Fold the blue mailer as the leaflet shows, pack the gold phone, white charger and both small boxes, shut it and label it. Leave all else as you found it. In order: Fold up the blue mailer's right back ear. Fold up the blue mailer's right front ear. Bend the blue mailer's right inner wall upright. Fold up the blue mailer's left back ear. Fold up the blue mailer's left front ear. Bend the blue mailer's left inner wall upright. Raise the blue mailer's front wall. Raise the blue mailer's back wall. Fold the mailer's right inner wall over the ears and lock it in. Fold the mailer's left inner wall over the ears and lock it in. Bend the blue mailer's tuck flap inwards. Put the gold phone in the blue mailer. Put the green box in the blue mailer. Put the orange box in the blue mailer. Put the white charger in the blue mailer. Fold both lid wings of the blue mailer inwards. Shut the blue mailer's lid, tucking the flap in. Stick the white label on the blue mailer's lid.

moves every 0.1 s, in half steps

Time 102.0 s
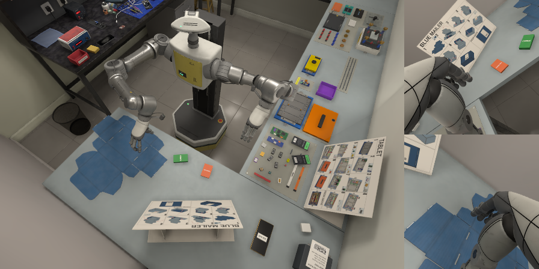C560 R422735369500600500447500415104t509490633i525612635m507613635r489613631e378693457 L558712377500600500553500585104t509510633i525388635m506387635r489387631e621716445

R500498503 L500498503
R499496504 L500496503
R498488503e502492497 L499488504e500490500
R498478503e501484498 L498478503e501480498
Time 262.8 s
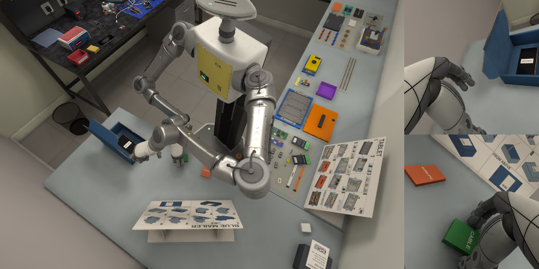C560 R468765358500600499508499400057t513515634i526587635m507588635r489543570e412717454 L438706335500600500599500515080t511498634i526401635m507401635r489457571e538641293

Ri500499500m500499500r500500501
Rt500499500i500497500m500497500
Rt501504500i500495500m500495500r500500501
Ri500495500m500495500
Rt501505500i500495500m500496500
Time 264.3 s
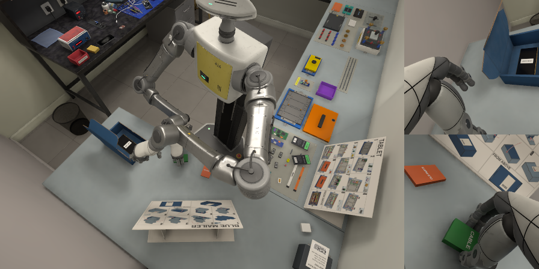C560 R468765358500600499508499400041t514521634i525578635m507579635r489543568e412717454 L438706335500600500599500515080t511498634i526401635m507401635r489457571e538641293

R500484503t500508499r500500497
R502470501t500509498i500495499r500500497e486486489
R502454501t500509498r500501497e482478484
R500446503t500509498r500501497e481476482
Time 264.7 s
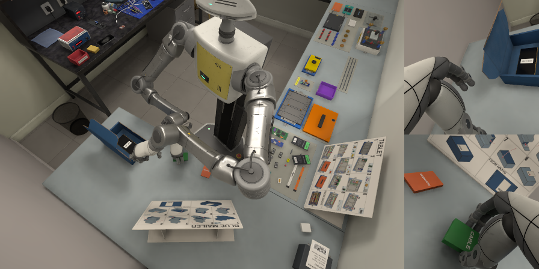C560 R468758358500600499508499400041t514520634i526578635m507578635r489544564e410715453 L438706335500600500599500515080t511498634i526401635m507401635r489457571e538641293

R500460503t500509499r500501497
Rt500509499
Rt500509499r500501498
Rt500509499
R498496503500502500500t500509499r500502499
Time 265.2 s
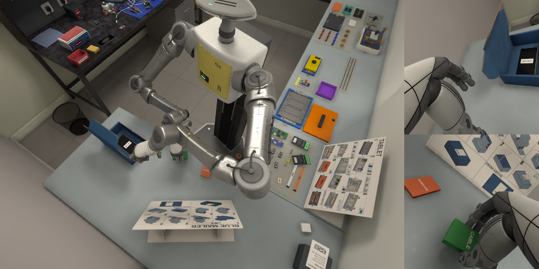C560 R468755358500600499508499400042t514520634i526578635m507578635r489545561e409713451 L438706335500600500599500515080t511498634i526401635m507401635r489457571e538641293

R481484505500504500500t500509499
R461468510500508500500t500509499
R435450515500512500500t500509499
R418440520500516500500t500510499
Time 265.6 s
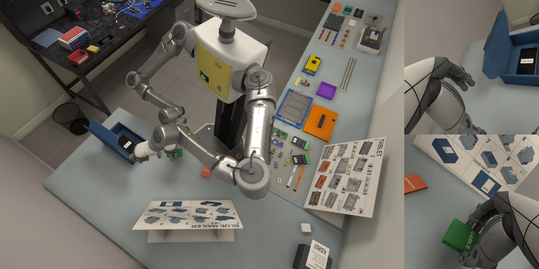C560 R458748360500600499501499400042t514520634i526578635m507578635r489547560e405710454 L438706335500600500599500515080t511498634i526401635m507401635r489457571e538641293

R405440527500518500500t500510499
R401448532500520500500t500509499e452448554
R399458535500522500500t500509499e458448561
R396466538500524500500t500509499
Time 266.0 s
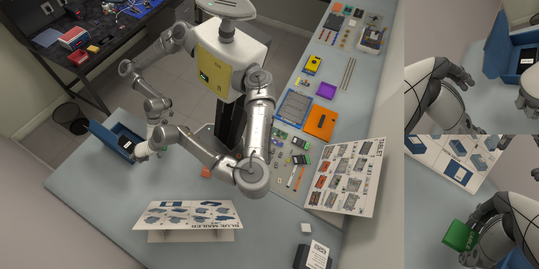C560 R438738366500600498487498401042t514520634i526578635m507578635r489547560e395700465 L438706335500600500599500515080t511498634i526401635m507401635r489457571e538641293

R396478543500524500500t500509499
R396486545502524501500t500510498
R395496547502524501500t500510498
R394502544502526501500t500509499
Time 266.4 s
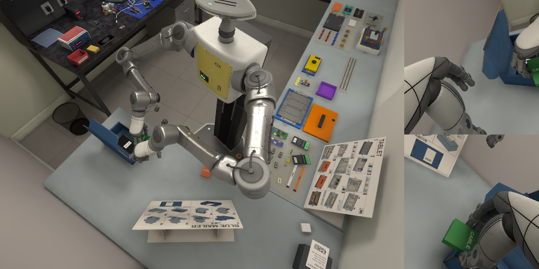C560 R416736375500600499470499405041t514520634i526578635m507578635r489547560e391692481 L438706335500600500599500515080t511498634i526401635m507401635r489457571e538641293

R396510543499526502500t500509499e493472563
R394512541499524502500t500509499
R392516540500524500500t500510499
R392516535502524501500t500510499
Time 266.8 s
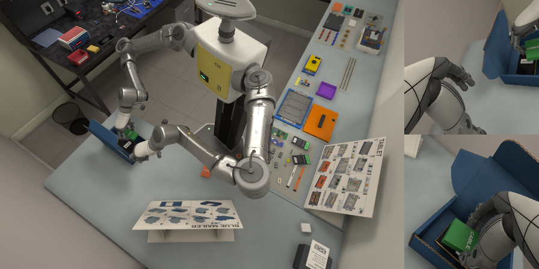C560 R394739383501600499454499411041t514520634i526578635m507578635r489547560e390687494 L438706336500600500599500515080t511498634i526401635m507401635r489457571e538641293

R395520530500522503500t500509499
R404528522500518503500t500509499
R434554507499512502500t500509498
R465576496500506500500t500510498
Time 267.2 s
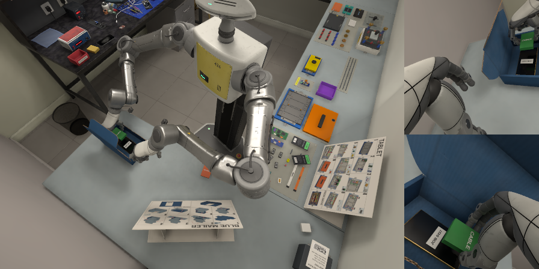C560 R377746387500600499445499417041t514520634i526578635m507578635r489547560e391687497 L438706336500600500599500515080t511498634i526401635m507401635r489457571e538641293

R491582493t500509498e518546481
R501570496t500509499e517540485
R506550499t500509499e515530491
R507532501t500509499e511522493
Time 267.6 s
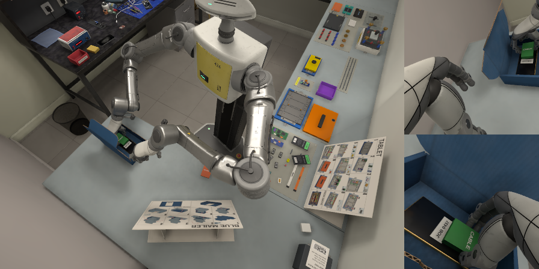C560 R375761386500600499444500417041t514520634i526578635m507578635r489547560e394694495 L438706336500600500599500515080t511498634i526401635m507401635r489457571e538641293

R504514501t500510499e505512494
R503504500499500502500t500510499e502506494
Rt500510499
Rt500510499
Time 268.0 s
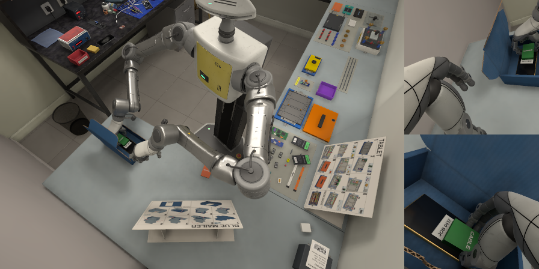C560 R376762386500600499444499417041t514520634i526578635m507578635r489547560e395695495 L438706336500600500599500515080t511498634i526401635m507401635r489457571e538641293

Rt500507499i500497500m500497499 L503492500t500497500i500502500m500502500
Rt500502500i500499500m500499500 L513460493t500498500i500501500m500501500
Rt500499500i500501500m500501500 L525424484t500494500i500503500m500503500r500500499
R502498501 L533402480t500498500i500501500m500501500r500500501
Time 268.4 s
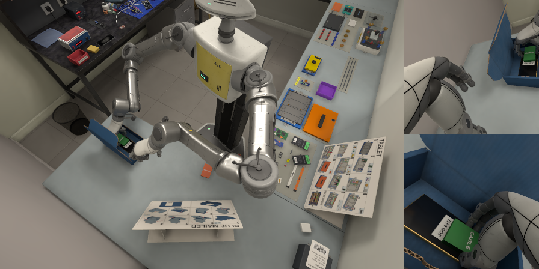C560 R376762386500600499444499417044t513519634i526579635m507579635r489547560e395695495 L440697333499600500599501515074t511494634i526403635m507403635r489457571e542636292

R502494501i500501500m500501500 L532406482t500497500i500501500m500501500r500500501
R502470501t500499500i500501500m500501500 L520438490t500499500i500502500m500502500
R503440500t500497500i500503500m500503500 L508476496
R506412505t499494500i500507500m500507500r500499503 L502496501
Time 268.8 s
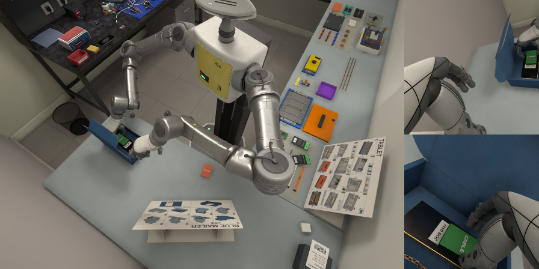C560 R376754386499600499444498417048t513517634i526581635m507582635r489547560e394693496 L444686331499600500599501515071t512492634i526405635m507405635r489457572e548627293

R515402507500496500500t499492499i500510500m500510500r500497506
R543414493500480500500i500509500m500509500r500497507
R571438477500464500500r500498507
R592458463501452498500t500499500e479468468
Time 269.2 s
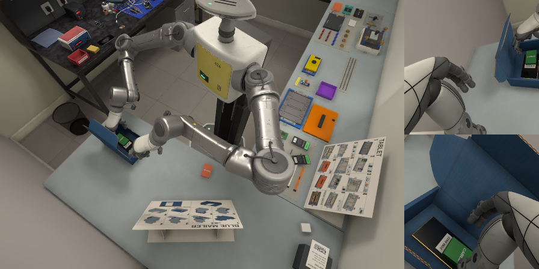C560 R383740384499600498455498411065t512510634i526591635m507591635r489543568e390684497 L444686332500600500599500515071t512492634i526405635m507405635r489457572e548627293

R599468458501450498500r500500503e479474458
R603474459500450500500
R606478461500452500500r500500501
R609480461501456498500
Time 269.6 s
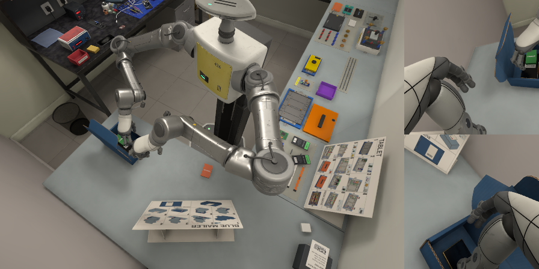C560 R406734375499600499492499400066t512510634i526591635m507592635r489543571e387680488 L444686331500600500599500515071t512492634i526405635m507405635r489457572e548627293

R611482462501458498500
R610486464500458500500
R610490464498460499500
R611494465500462497500
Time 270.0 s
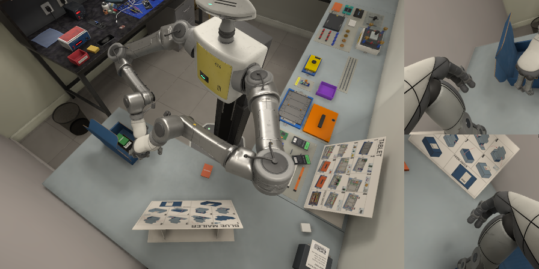C560 R428732367500600499520499402066t512510634i526591635m507592635r489543571e386681475 L444686331500600500599500515071t512492634i526405635m507405635r489457572e548627293

R610496467500464497500
R609500468500464500500e510506416
R609504468500464500500
R608506465500464500500
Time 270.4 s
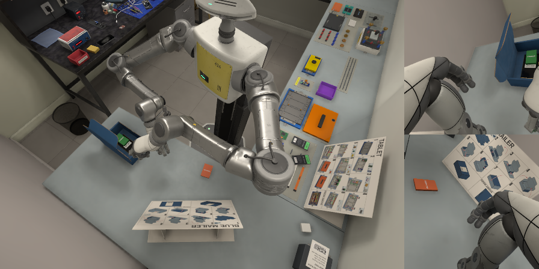C560 R450733360500600499544499410066t512510634i526591635m507592635r489543571e388683458 L444686331500600500599500515071t512492634i526405635m507405635r489457572e548627293

R608510465500464497500
R607516467498464499500 L502498501
R606520469498464499500
R604524467500462500500
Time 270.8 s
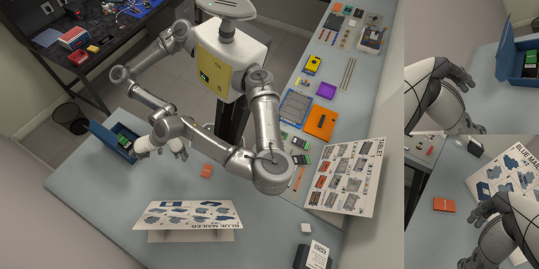C560 R472737353500600499566499425066t512510634i526591635m507592635r489543571e395686439 L444686331500600500599500515071t512492634i526405635m507405635r489457572e548627293

R603530466500462500500
R600536466498460499500
R597542467498460499500
R593548466498458499500
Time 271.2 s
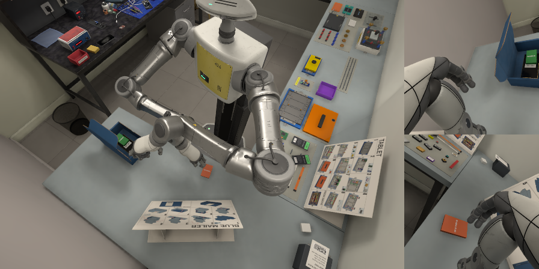C560 R492745345500600500585500447066t512510634i526591635m507592635r489543571e406687420 L444686331500600500599500515071t512492634i526405635m507405635r489457572e548627293

R587554467498458499500
R571548471498464499500
R550536478498474499500
R527520491498486499500
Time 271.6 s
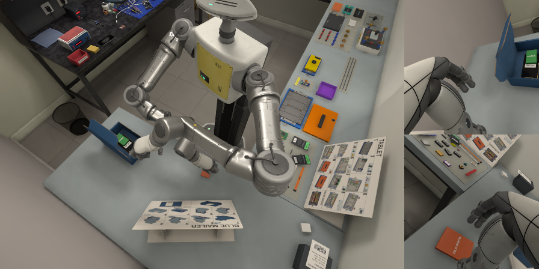C560 R506754339501600500595499468066t512510634i526591635m507592635r489543571e419687406 L444687331500600500599500515071t512492634i526405635m507405635r489457572e548627293

hold
R500498503
R499498502500500500500
hold
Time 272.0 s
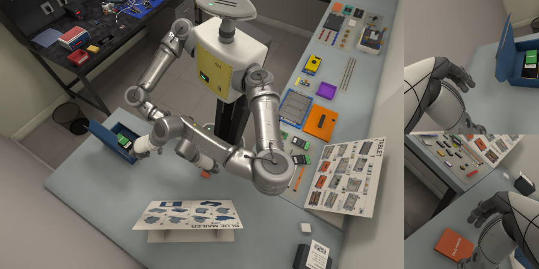C560 R506755339501600500595499469066t512510634i526591635m507592635r489543571e420687405 L444686331500600500599500515071t512492634i526405635m507405635r489457572e548627293

hold
R501516506
R500534510
R500542510
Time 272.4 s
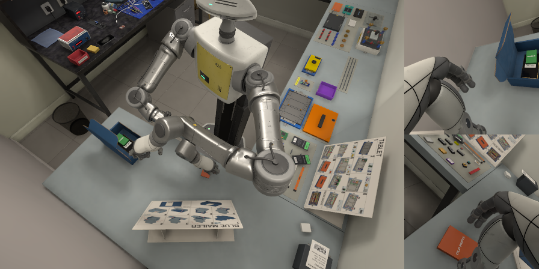C560 R506759340501600500595499469066t512510634i526591635m507592635r489543571e421689406 L444686331500600500599500515071t512492634i526405635m507405635r489457572e548627293

R501538506
R500530503
R500524503
R500512503
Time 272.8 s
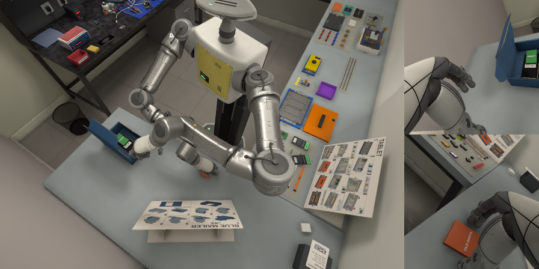C560 R506765340501600500595499469066t512510634i526591635m507592635r489543571e423693407 L444686331500600500599500515071t512492634i526405635m507405635r489457572e548627293

hold
Rt500501500
hold
Rt500503500i500498500m500498500
Rt501506500i500495500m500495500
hold
Rt501505500i500495500m500495500
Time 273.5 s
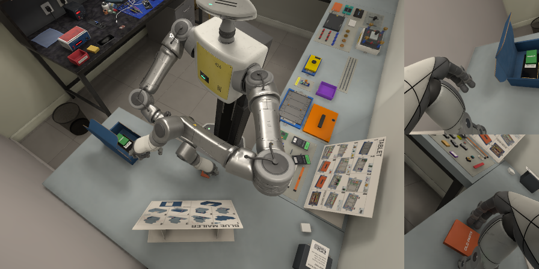C560 R506765340501600500595499469058t513513634i526587635m507588635r489543571e423693407 L444686331500600500599500515071t512492634i526405635m507405635r489457572e548627293

Rt501505500i500495500m500495500
Ri500495500m500495500
Rt501504500i500495500m500495500
Rt501504500i500495500m500495500
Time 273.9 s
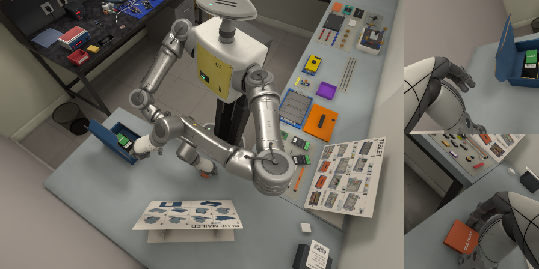C560 R506765340501600500595499469049t513517634i526582636m507582635r489543571e423693407 L444686331500600500599500515071t512492634i526405635m507405635r489457572e548627293

Rt500499500i499495500m500495500
Rt500502500i499499500m499500500
Rt500507499i499498499m500499499r500500499
Rt501511499i500497499m500498499r500500497
R500500503t501510499
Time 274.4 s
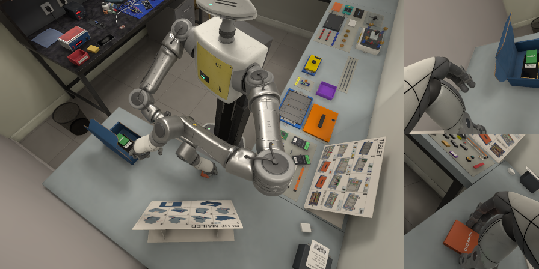C560 R506765340501600500595499469046t513518634i526580635m507580635r489543569e423693407 L444686331500600500599500515071t512492634i526405635m507405635r489457572e548627293

Rt500509499i500495499m500496499r500500497
R500498503t500509499r500500497
R500486503t500509499r500500497
R500470503t500509500i499496500r500500497
